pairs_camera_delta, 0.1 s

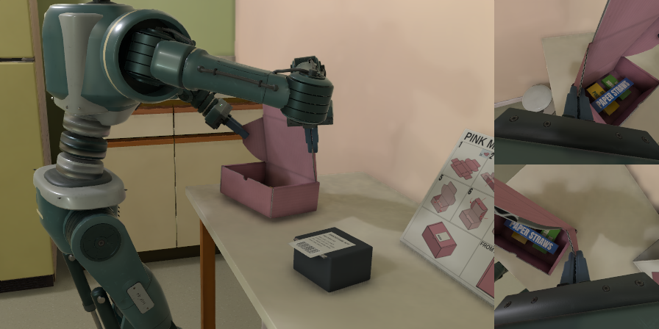R 166 -44 1413, 14 85 51, 98 -4 -20, 2. L -7 -91 1651, 78 61 11, -16 37 -91, 2. Base. Camera 1320, 1 -96 -28

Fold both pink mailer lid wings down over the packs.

R: position x=-7 y=+5 z=+4 rotation rx=+1.6 ry=+9.0 rz=+3.1 grip=-1 | L: position x=+1 y=+10 z=-10 rotation rx=-1.2 ry=-8.0 rz=-3.0 grip=-2
